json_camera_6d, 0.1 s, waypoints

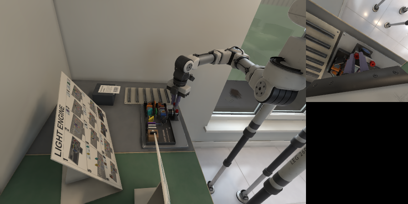R 118 6 854, -10 80 60, 74 46 -49, 14. Base. Camera 1389, 10 -79 -60
{"arm": {"position": [0.118, 0.006, 0.854], "rotation": [0.660, -0.395, 0.639, 0.744, 0.459, -0.485], "gripper": 0.014}, "base": [0.000, 0.000, 0.000]}

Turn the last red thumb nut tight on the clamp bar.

{"arm": {"position": [0.118, 0.005, 0.855], "rotation": [0.653, -0.403, 0.641, 0.750, 0.460, -0.475], "gripper": 0.024}, "base": [0.000, 0.000, 0.000]}
